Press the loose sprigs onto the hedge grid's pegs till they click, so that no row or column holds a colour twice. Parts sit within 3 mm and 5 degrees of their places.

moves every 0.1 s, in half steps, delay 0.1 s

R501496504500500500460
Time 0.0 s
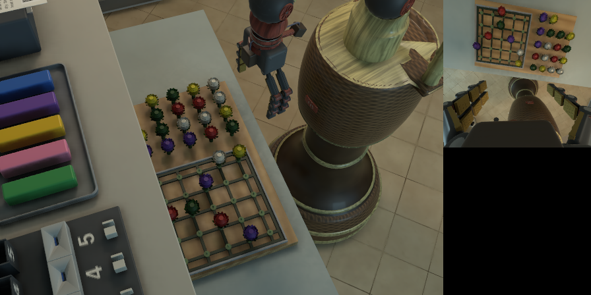C559 R526733425500600500449500586132e598620487

R497502503500496500460
R491510504500490500460
R482522508500480500500
R471534510500472500500
R464542512500466500460
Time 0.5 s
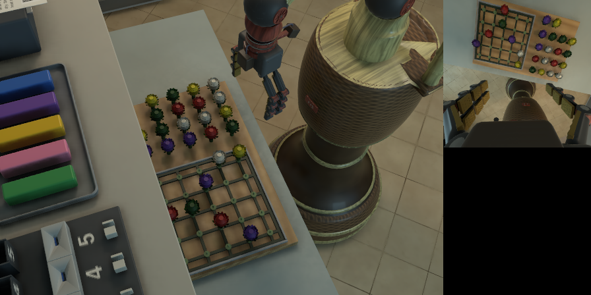C559 R523736425500600500440500580125e596621485

R462544512498464501460
R464544512498464501460
R466542514500464502460
R466542512500462502460
R464542512500462502460
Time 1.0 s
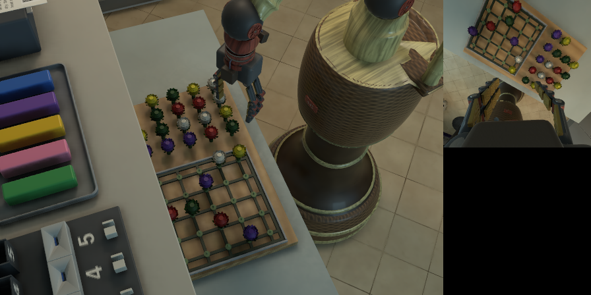C559 R513749428501600500417500556080e587624480

R464544512500464502467
R464544512500464502500
R464544512500464500500
R464542512500464500500
R464542512500464502500
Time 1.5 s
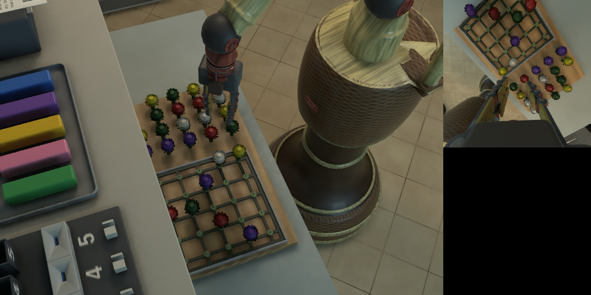C559 R503761430501600500403501526043e576630476

R464542512500464502500
R465544510500464502500
R464546512500464502500
R462550512500462502500
R462556514500462502500
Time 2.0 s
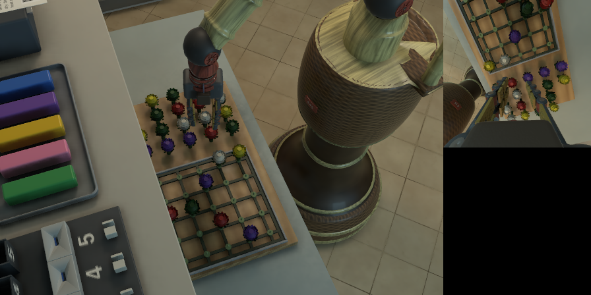C559 R493774432501600500400501492042e565636472

R464556512500468502500
R469550511500474502500
R478536507500480502500
R486522505500488502500
R495508505500494502500
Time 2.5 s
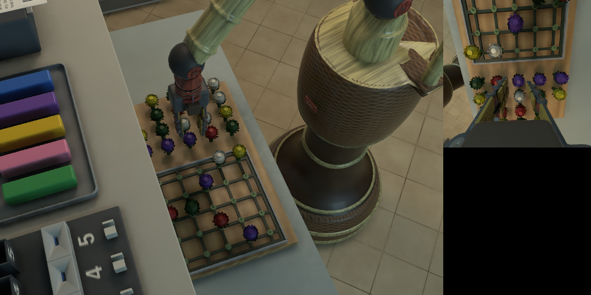C559 R485787434500600500405500467042e554645469

hold
R501498502
hold
hold
hold
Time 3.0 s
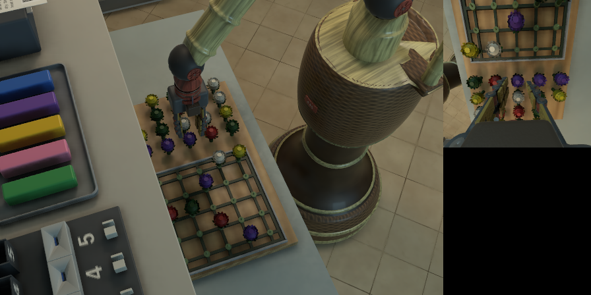C559 R485788434500600500406500466042e553646469

hold
R501492504
hold
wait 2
R501500502498500500504
R499510504
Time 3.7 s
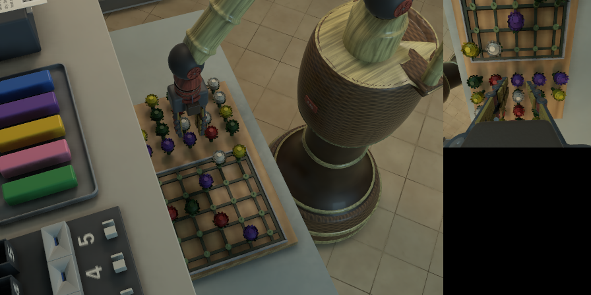C559 R484787435500600500406500466043e553646469

R499524504
R499540504
R501548502
R501542502500500500500
R502530500
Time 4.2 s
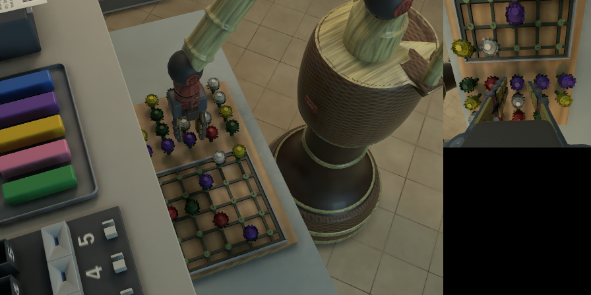C559 R484794435500600500406500466046e549650468

R502514500
R501502502
hold
hold
R501498502500500500479
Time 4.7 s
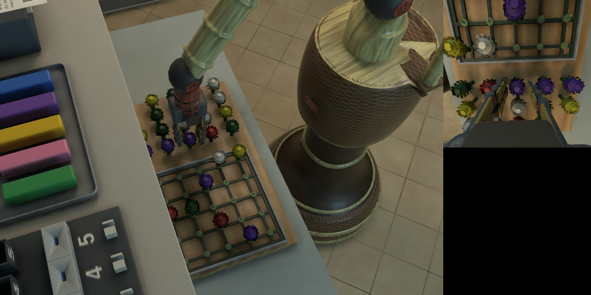C559 R484800435500600500406500466046e547653467

hold
hold
hold
hold
hold
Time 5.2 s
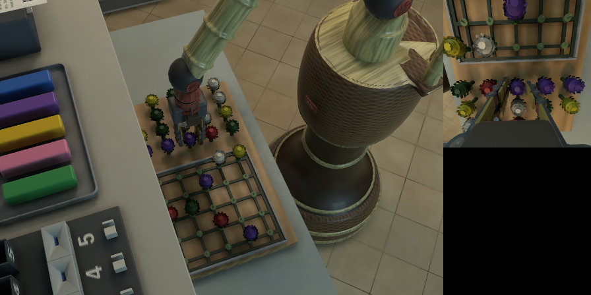C559 R484800435500600500406500466037e547653467

hold
hold
R502494500
R502482500500500500490
R500468502
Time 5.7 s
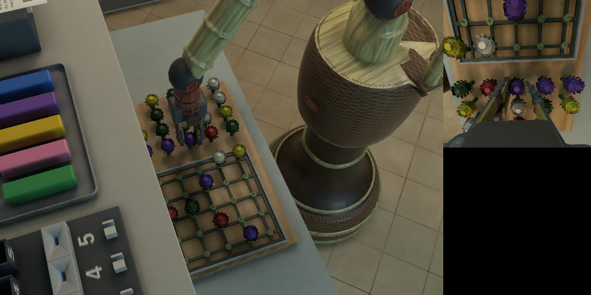C559 R484800435500600500406500466033e547653467

R500444502
R504426499
R520420486
R538426470
R556444454
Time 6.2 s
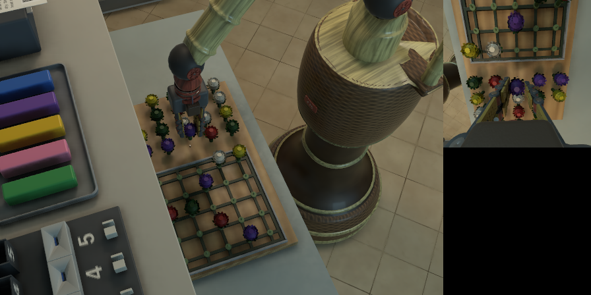C559 R486786434500600500406500466033e554645469

R567460444
R572478439
R573488437
R574496440
R574498440
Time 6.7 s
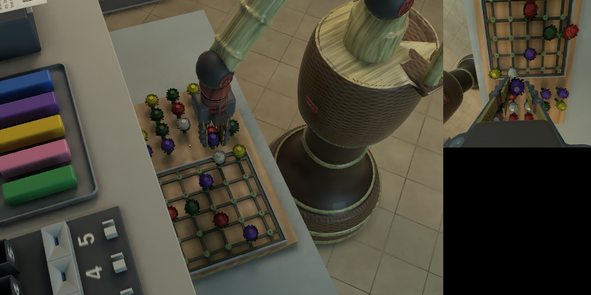C559 R502777419499600500406500466033e567638465

R574502440
R574510441
R569526444
R562540449
R546552462
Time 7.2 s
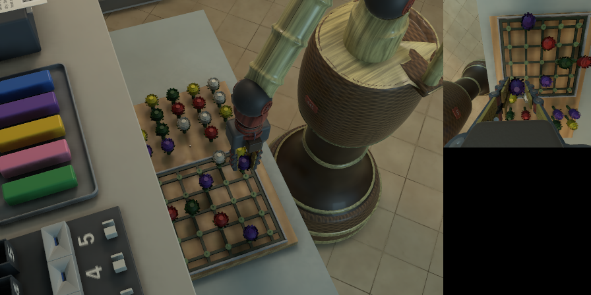C559 R521780403500600501406500466033e574639458

R530556476
R516546492
R504526501
R501508504
R501500504
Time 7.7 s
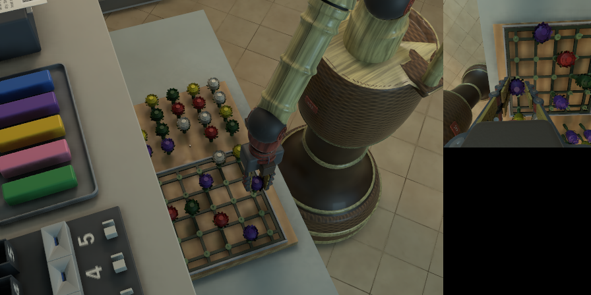C559 R528792396500600500406500466033e573644450

hold
hold
R500502502
R501506502
R501510504
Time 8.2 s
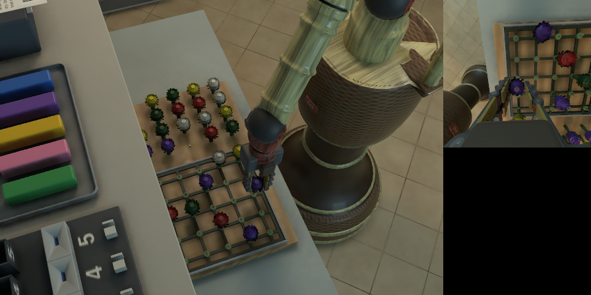C559 R528793396500600500406500466033e573645450

R501510502
hold
hold
R500496502
R500490502
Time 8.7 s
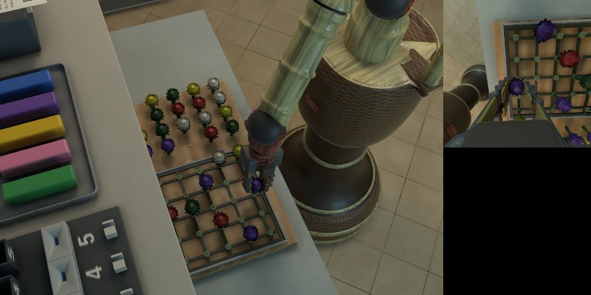C559 R528794396500600500406500466033e572646449

hold
R497492503
R499498504
R500500502
R501506502
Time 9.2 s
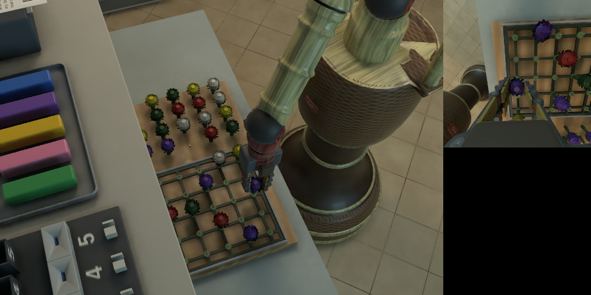C559 R528794396500600500406500466033e572645449

R500506502
R501504502
hold
hold
hold
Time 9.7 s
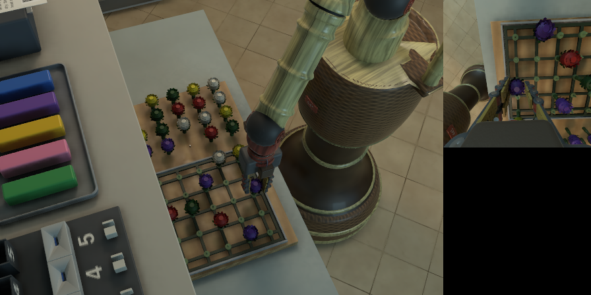C559 R528796396500600500406500466033e572646449

R500508502
R500518502
R501520502
R501512502
R501502502
R501492502
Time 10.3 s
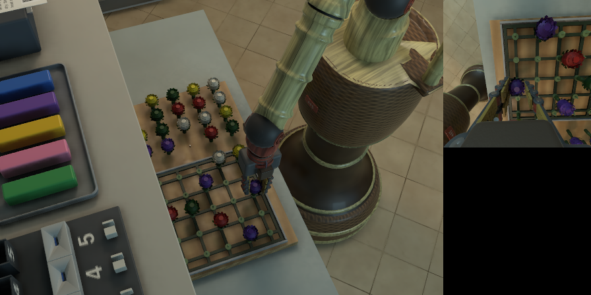C559 R528797396501600500406501466033e571648447

R501490502
hold
hold
hold
hold
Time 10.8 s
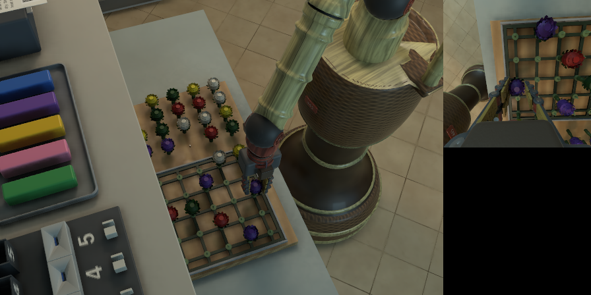C559 R528797396501600500406501466033e571647448

hold
R500494502
hold
hold
R500494502500500502510
R500496502500500502509
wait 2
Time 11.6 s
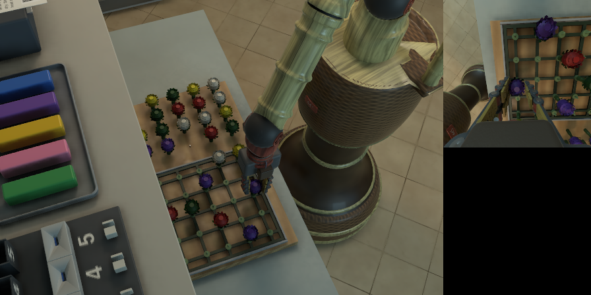C559 R528797396501600500406501466033e571647448

hold
hold
R503490505
R501478502
R497464514
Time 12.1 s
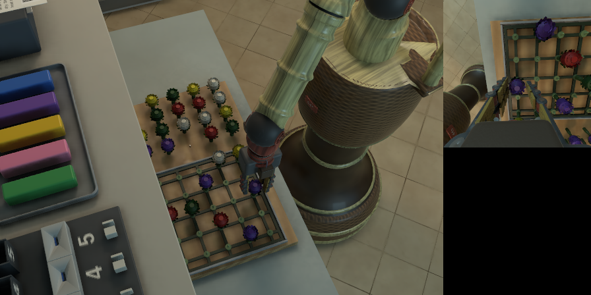C559 R528795396500600500406500466042e572647448

R491454537
R483454564
R478464583
R474478592
R473488594
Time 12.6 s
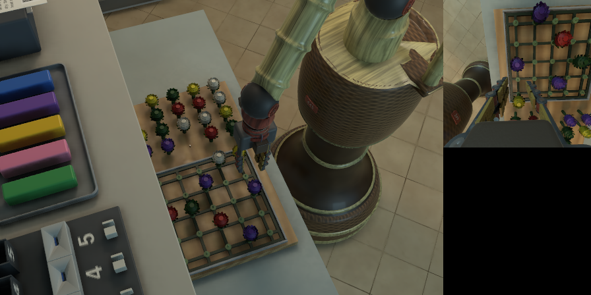C559 R524786410500600499406500466042e574640458

R473494594
R473498596
R473498596
R472498598
R472500598
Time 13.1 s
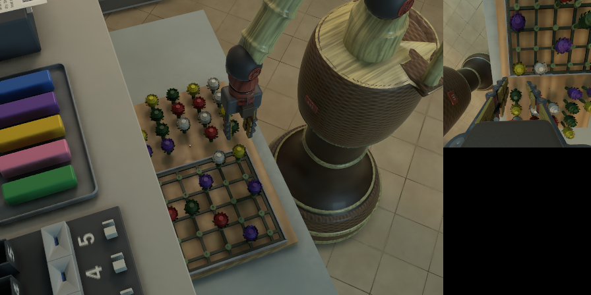C559 R517785434501600499406500466042e573636471

R473502596
R474508590
R477514579
R485518556
R493518527
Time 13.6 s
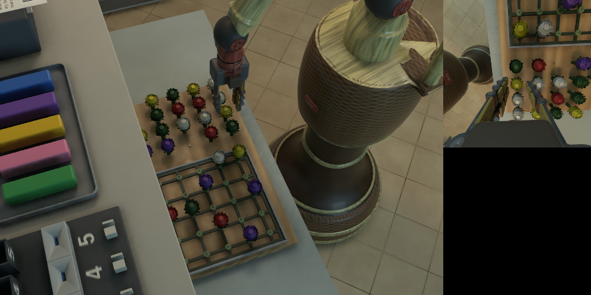C559 R510788457501600499406500466042e569635481

R500514508
R502506500
R502500500
hold
hold
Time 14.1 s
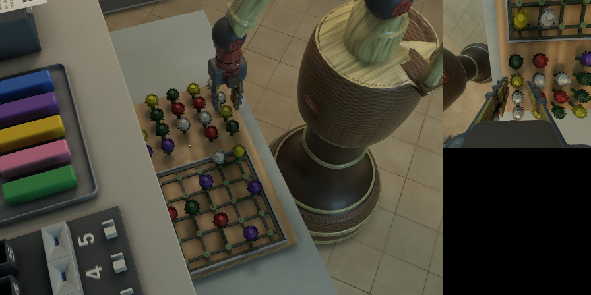C559 R509790458500600500406500466042e567637481

R502508500500500500504
R504520501
R504532501
R500536502
R501532502
R501524502
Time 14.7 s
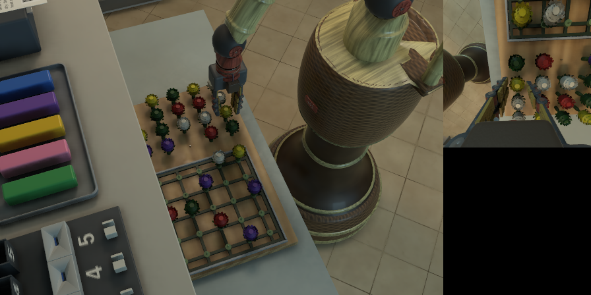C559 R510796458501600500406501466043e563640480

R503512503
hold
hold
R502496500500500500479
hold
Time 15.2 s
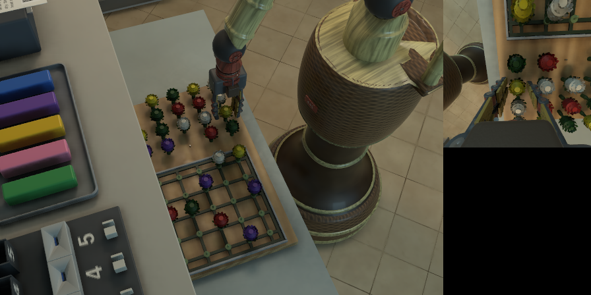C559 R510800458500600500406500466046e561642479

hold
hold
hold
hold
hold
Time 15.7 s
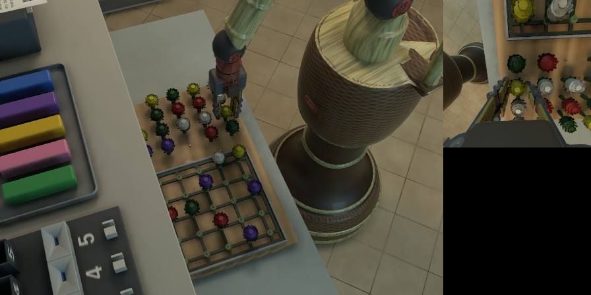C559 R510800458501600500406501466035e561642479

hold
hold
hold
R500494502
R500484502
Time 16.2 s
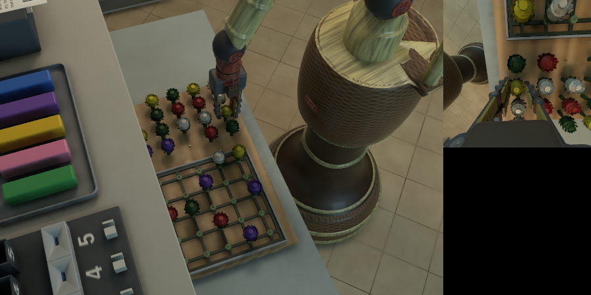C559 R510800458501600500406501466033e561642479

R500468502
R501444502
R503426497
R503418470
R504422439
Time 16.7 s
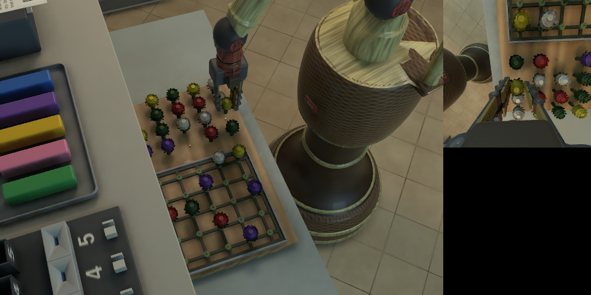C559 R510788457500600500406500466033e567636481

R507442411
R509462393
R509482387
R509492387
R510498387496500499500
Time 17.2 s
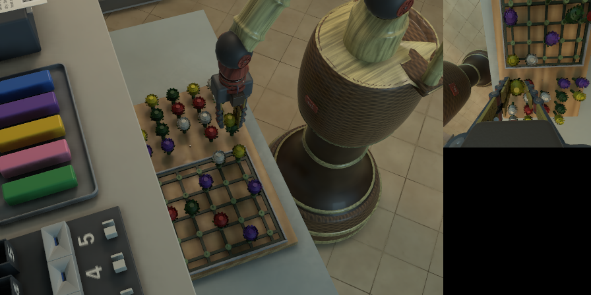C559 R511777432500600501406501466033e573633474

R510498387
R508498387
R510502387
R509520395
R507544409
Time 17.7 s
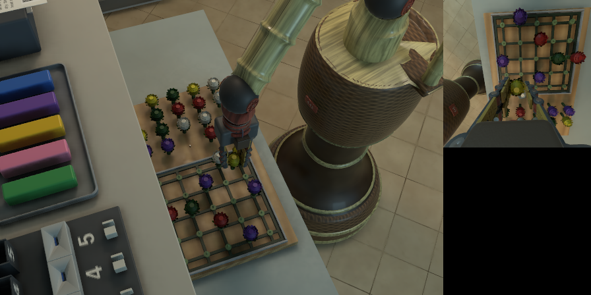C559 R514778402500600501406501466033e571639459

R506562440
R503564470
R504548493
R502528500
R501510504
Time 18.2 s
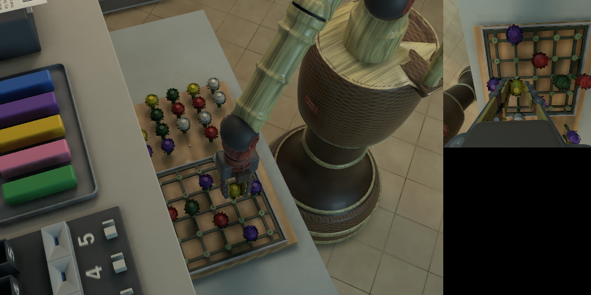C559 R514792390501600500406501466033e566650447

hold
R501498502
hold
hold
R501502504
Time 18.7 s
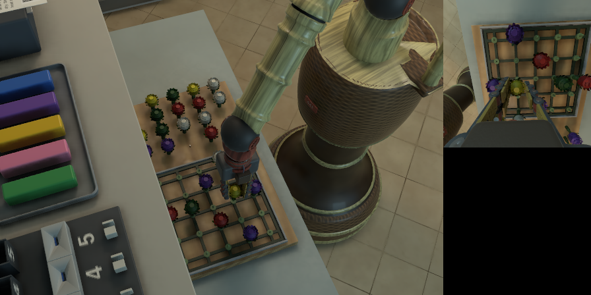C559 R514793391501600500406500466033e565650447

R503506505
R503510505
R501510504
hold
R501500502
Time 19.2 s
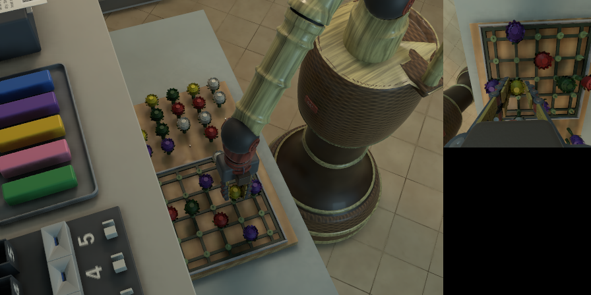C559 R515796391501600500406501466033e565651446

hold
hold
R501508502
R501518502
R501518502
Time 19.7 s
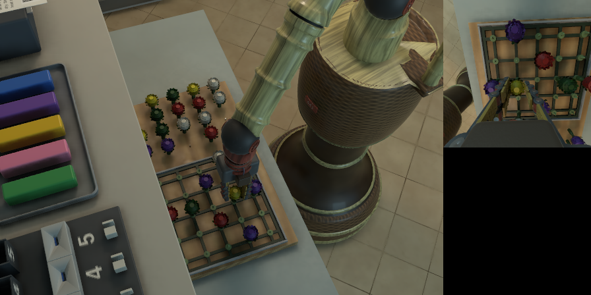C559 R515796391500600500406500466033e564652445

R501512502
R501502502
R501490502
R501488502500500500490
hold
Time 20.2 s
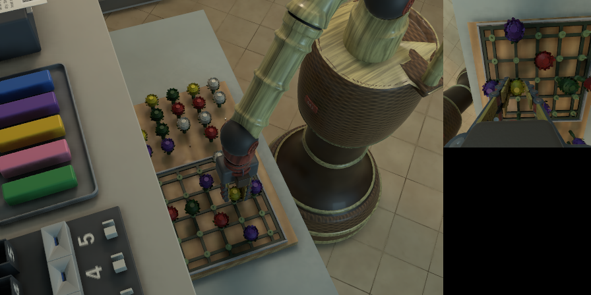C559 R514797391501600500406501466033e564653445

hold
hold
hold
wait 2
R501496502500500502510
R501496502500500502509
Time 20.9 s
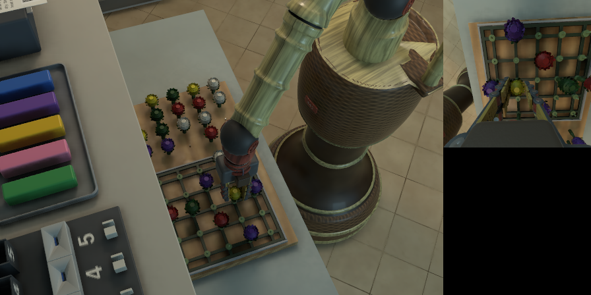C559 R515797391501600500406501466033e564652445

hold
hold
hold
hold
R500490502
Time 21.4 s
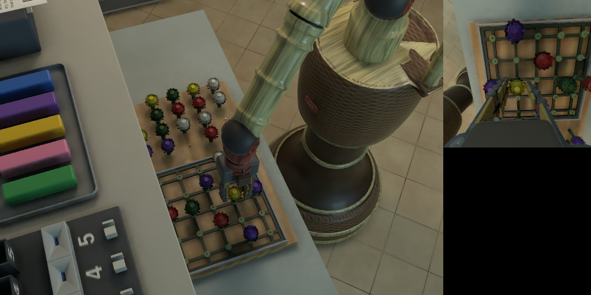C559 R515796391500600500406500466042e565652445

R500478502
R501458506
R501438513
R496436532
R490456568
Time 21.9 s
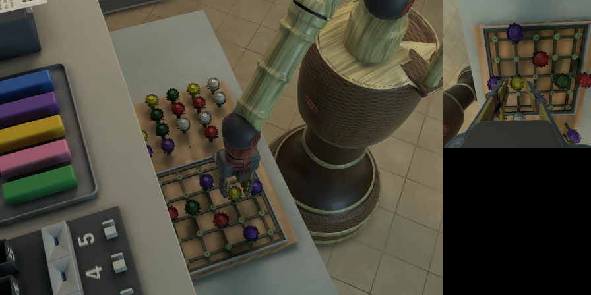C559 R515789392500600500406500466042e567648448

R487480596
R484490603
R486494603
R486496603
R486496603
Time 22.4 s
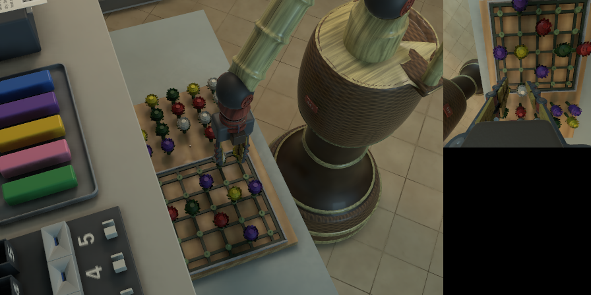C559 R511783414500600499406500466042e569640462

R486498603
R486498603
R486498603
R486496603
R486496603
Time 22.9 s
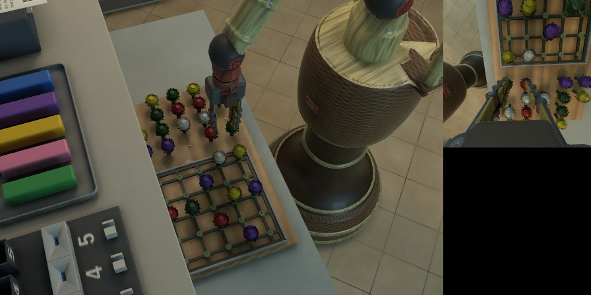C559 R508783438500600499406500466042e569636475

R486498603
R486500603
R486502602
R484506601
R486514593
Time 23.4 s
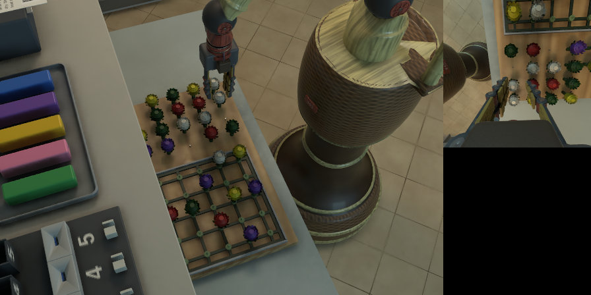C559 R503784467500600499406500466042e568634487

R490522578
R494526552
R498524524
R501516506
hold
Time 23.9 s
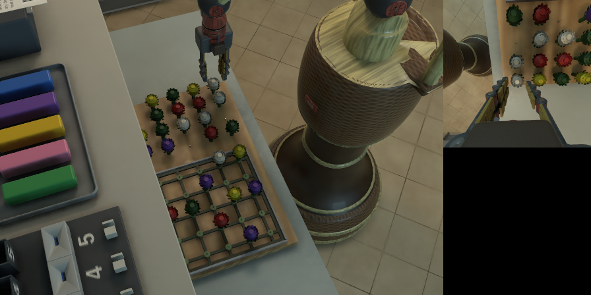C559 R501789484501600499406500466042e563637493

R502498499500500502500
hold
hold
hold
hold
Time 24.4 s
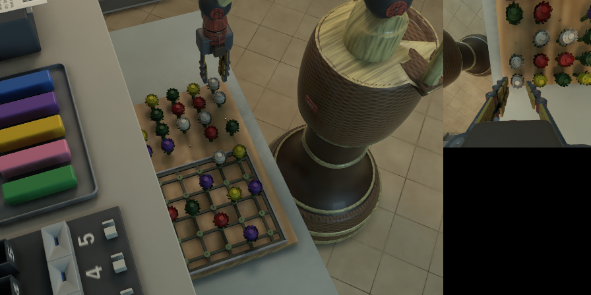C559 R501791484500600499406500466042e563637493

hold
R502498499
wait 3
R502508500500500500504
R502518500
R502530500
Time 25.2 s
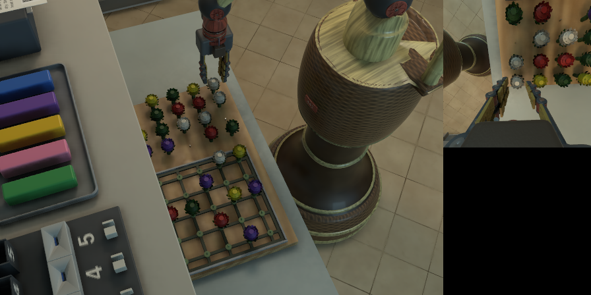C559 R501791484500600499406500466042e562638493

R502536500
R504534501
R502522500
R502510500
hold
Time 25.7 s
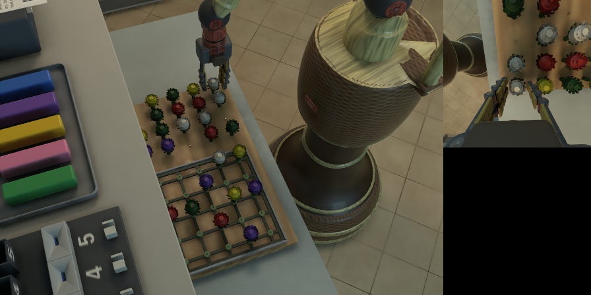C559 R501800484500600499406500466046e557642492

hold
hold
R502498500500500500479
hold
hold
R502496500
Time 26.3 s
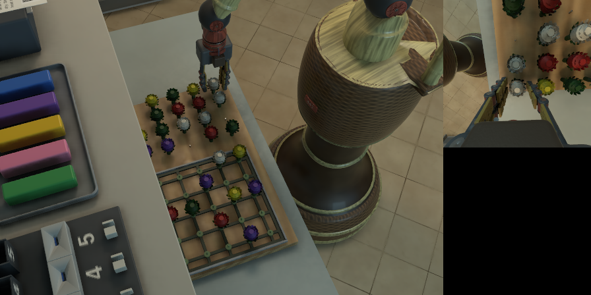C559 R501801484500600499406500466045e556643492

hold
hold
hold
hold
R502490500
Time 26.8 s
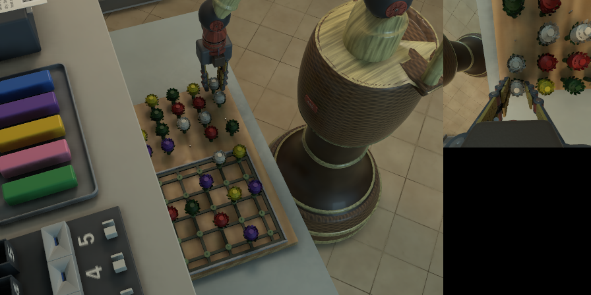C559 R501801484500600499406500466033e556643492

R502476500
R502456500
R502434500
R500420484
R502418457
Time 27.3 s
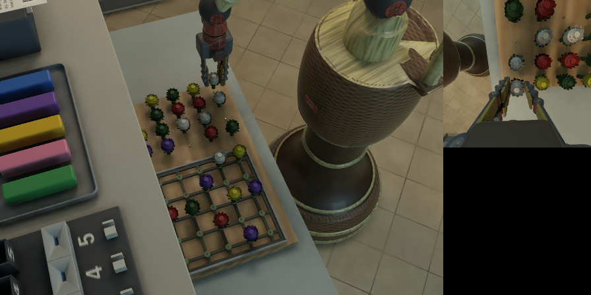C559 R501795484500600499406500466033e562638493

R503432429
R501452408
R502472396
R501488391
R501494391
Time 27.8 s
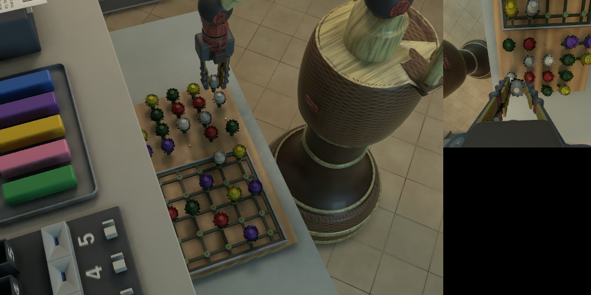C559 R501778465500600500406500466033e570633487

R501496391
R503498392498500500500
R503498392
R503498392
R501498393
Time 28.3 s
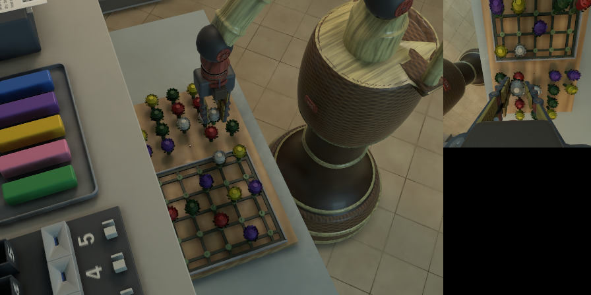C559 R501777436500600501406500466033e568636474

R501498393
R503498394
R501498391
R501498393
R501510400
